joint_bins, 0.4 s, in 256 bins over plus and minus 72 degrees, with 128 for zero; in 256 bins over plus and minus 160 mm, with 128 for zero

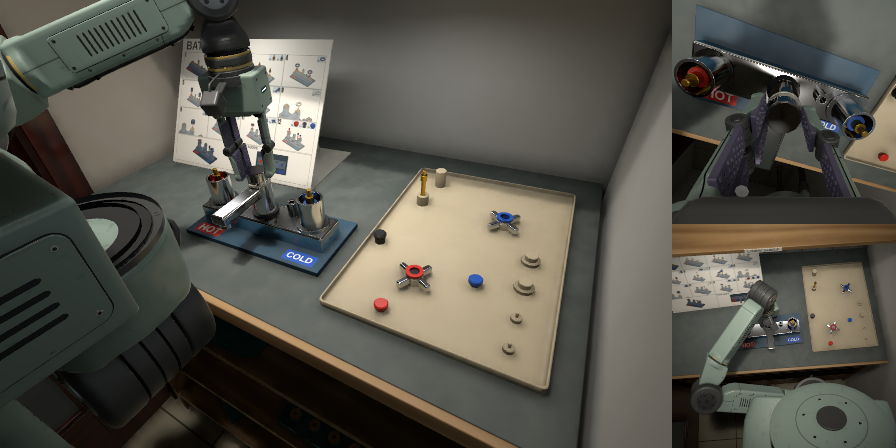R joints -96 107 60 122 58 104 119, 524 167 136, 0 -1 -100, 44 -90 1, 34. Torso joints 581. Base. Camera 190 -288 403, 61 53 -59, 61 -79 -9

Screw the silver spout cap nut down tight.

130 126 127 128 129 130 179 56 128 128 128 128
